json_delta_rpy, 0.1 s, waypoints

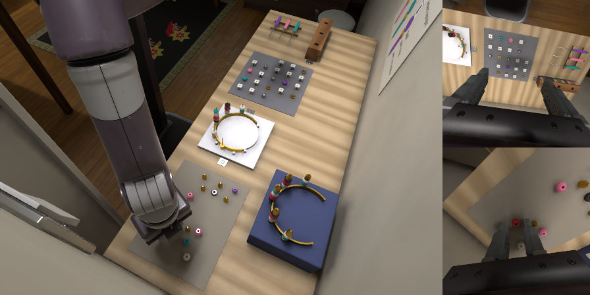R 363 -467 826, -1 1 -100, 43 90 0, 28. L 345 135 1062, 0 0 -100, 0 100 0, 94. Base. Camera 518 -566 1398, -22 49 -84, 90 44 3

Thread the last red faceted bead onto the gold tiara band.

{"right": {"position": {"x": 1.3, "y": -1.0, "z": 0.1}, "rotation": {"roll": -0.5, "pitch": -0.2, "yaw": -0.1}}, "left": {"position": {"x": -0.4, "y": 1.0, "z": 0.0}, "rotation": {"roll": 0.3, "pitch": -0.1, "yaw": 0.0}}, "base": {"forward": -0.3, "left": 0.2, "turn_left": 0.0}}
